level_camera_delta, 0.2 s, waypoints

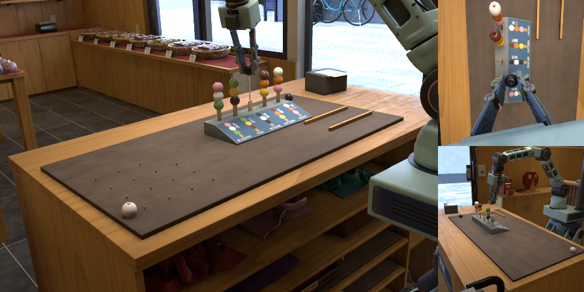R 72 264 1339, 15 97 21, 83 -1 -55, 26. Base. Camera 468, -2 35 94, 100 5 0

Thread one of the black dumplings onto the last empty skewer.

R503497544501500500495 B500500500
